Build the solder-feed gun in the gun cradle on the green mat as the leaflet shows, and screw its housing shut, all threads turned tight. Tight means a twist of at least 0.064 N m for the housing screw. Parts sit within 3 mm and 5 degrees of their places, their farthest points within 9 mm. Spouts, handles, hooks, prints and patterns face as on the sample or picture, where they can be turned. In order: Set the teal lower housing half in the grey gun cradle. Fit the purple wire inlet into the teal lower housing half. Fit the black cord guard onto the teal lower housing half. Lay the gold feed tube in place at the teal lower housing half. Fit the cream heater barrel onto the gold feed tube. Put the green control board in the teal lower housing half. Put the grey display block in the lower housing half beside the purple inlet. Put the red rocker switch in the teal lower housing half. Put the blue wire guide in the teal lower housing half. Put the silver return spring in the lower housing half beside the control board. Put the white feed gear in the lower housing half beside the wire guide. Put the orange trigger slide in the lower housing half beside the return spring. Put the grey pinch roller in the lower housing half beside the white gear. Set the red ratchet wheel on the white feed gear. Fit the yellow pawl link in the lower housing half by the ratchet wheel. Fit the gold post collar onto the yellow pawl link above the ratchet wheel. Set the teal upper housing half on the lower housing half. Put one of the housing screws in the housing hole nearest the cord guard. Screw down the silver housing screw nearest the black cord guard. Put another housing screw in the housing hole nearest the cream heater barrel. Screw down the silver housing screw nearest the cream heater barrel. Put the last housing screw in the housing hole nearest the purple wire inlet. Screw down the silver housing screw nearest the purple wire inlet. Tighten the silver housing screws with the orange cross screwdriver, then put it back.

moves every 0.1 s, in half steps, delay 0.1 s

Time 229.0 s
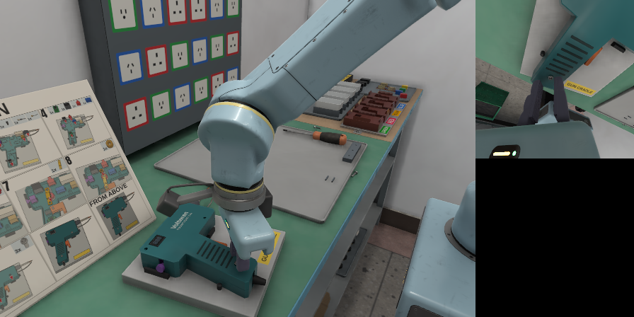C527 R497584339499600500469500595020e561482336

R536486592500506500500
R543494613500510500500
R546498614500512500500
R546500616500514500500
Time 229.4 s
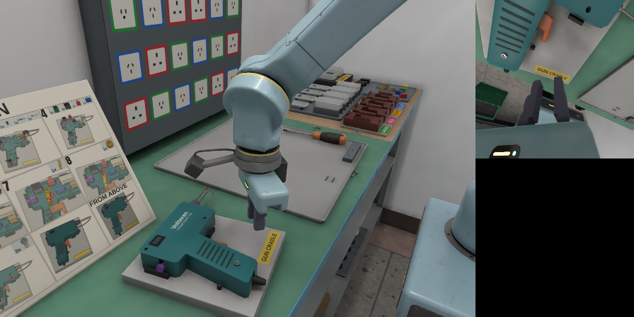C527 R506583361499600500475500597020e564477347

R547500618501516498500
R546500616501516498500
R546500616500516500500
R545500618500516500500
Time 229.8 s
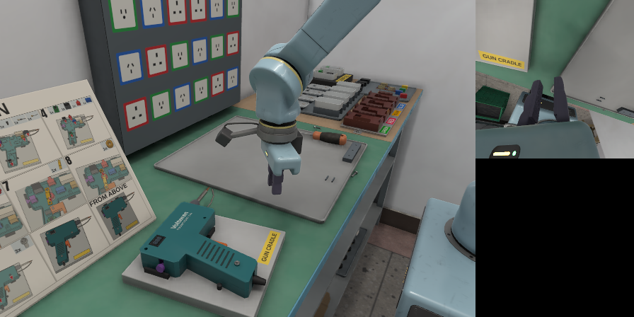C527 R515583387499600500487500599020e566474359

R544502615500516500500
R545502613500516500500e500498562
R547500618500516500500e500502564
R546500616501516498500e498506562
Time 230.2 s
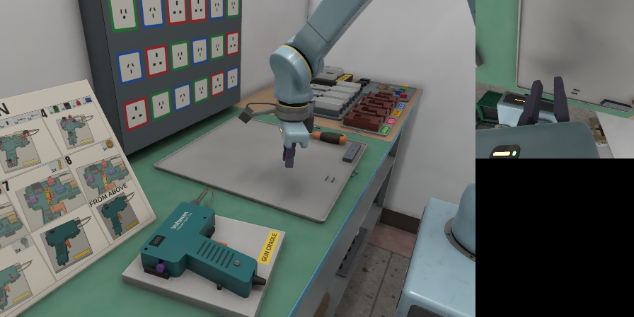C527 R525583413499600499499501600020e565473373

R545500613502516499500e494510561
R546500616502516501500e494512562
R547500618500516500500
R546500616500516500500
